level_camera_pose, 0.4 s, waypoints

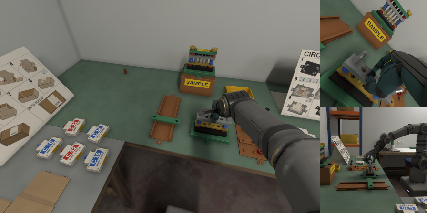R 210 452 414, -1 100 6, 24 -6 97, 3, tips 15 27 90, 15 48 92, 5 38 53. Base. Camera 1346, 0 69 73, 100 0 0
R553613353499600506524494597003t500500500i500500500m500500500 B500500500

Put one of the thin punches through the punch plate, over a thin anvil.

R552613353499600506524494597002m500500501
